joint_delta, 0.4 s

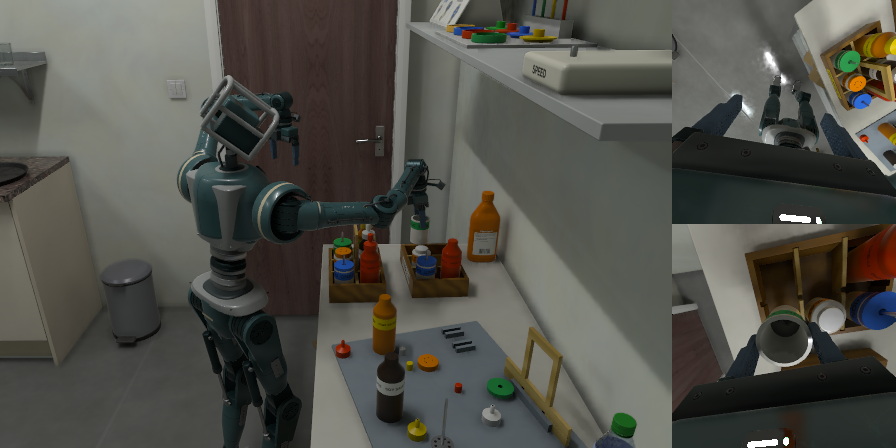R joints 80 26 -61 51 60 -99 58, 637 -285 193, 10 -9 -99, -64 -77 0, 66. L joints 135 36 -96 108 131 -98 74, 334 114 416, 0 0 -100, 0 -100 0, 110. Torso joints 497. Base. Camera -846 -1330 982, 64 65 -41, 71 -71 -1

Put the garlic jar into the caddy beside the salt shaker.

R472491499496487526520496 B500500500
